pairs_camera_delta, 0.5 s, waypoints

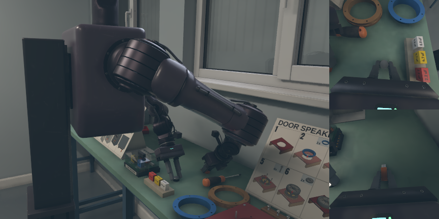R 178 253 1178, -35 60 72, 87 -8 48, 17. L 44 265 1099, 25 92 -29, -87 8 -50, 25. Base. Camera 498, 2 -98 -20

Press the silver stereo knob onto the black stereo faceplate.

R: position x=-5 y=-42 z=-32 rotation rx=-0.2 ry=-0.4 rz=-0.2 grip=-17 | L: position x=+2 y=-55 z=-11 rotation rx=-0.5 ry=-0.3 rz=-0.5 grip=-25 | base forward=+0 left=+0 turn_left=+0.0
